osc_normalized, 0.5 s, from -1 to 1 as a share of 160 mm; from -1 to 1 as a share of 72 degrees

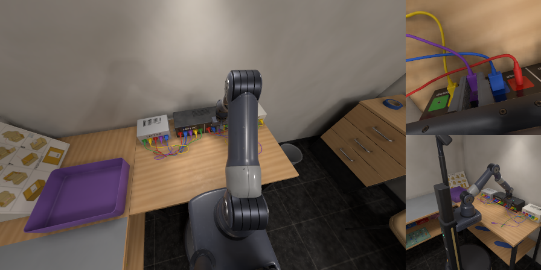R 576 -91 51, 8 0 -100, -1 100 -1, 15. Base. Head -12 53. Camera 14 138 770, 59 -12 -80, -20 -98 0

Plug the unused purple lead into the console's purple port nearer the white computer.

[0.058, -0.002, 0.004, 0.000, 0.000, 0.000, 1.00, 0.000, 0.000, 0.000, 0.000, 0.000]
